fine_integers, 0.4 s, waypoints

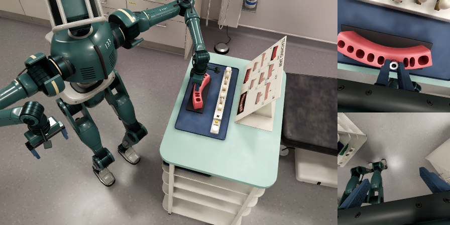R 296 -359 1113, 0 0 -100, 0 -100 0, 110. L 370 391 908, 0 0 -100, 48 -88 1, 17. Base. Camera 1002 -447 2122, -41 41 -81, 69 72 1
29650,-35859,111281,31415,1,4,11000,37002,39067,90846,30384,7784,27,1747,0,0,0

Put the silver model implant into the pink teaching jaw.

29683,-35837,111264,31411,3,-4,11000,36994,38986,90638,31249,-2305,-18,3248,-6,15,1
